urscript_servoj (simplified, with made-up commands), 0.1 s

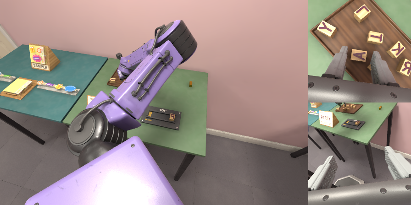R joints 141 115 46 140 109 77 -72, 335 -188 1110, 13 90 -43, 98 -17 -6, 94. L joints 112 11 -56 107 124 -25 124, 321 695 903, 11 56 -82, 98 -20 0, 47. Torso joints 783. Base. Head 56 52. Camera 93 61 1492, 34 51 -79, 83 -56 0
right: servoj([2.4624, 2.0138, 0.7982, 2.4507, 1.9008, 1.3361, -1.2598])
right: rq_move(0)
left: servoj([1.9556, 0.1858, -0.9737, 1.8601, 2.1672, -0.4438, 2.1672])
left: rq_move(128)
set_torso([0.783])
set_base([0.000, 0.000, 0.0000])
set_head([0.9754, 0.9081])

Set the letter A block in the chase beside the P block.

left: servoj([1.9465, 0.1885, -0.9718, 1.8543, 2.1777, -0.4445, 2.1631])
set_head([0.9743, 0.9077])
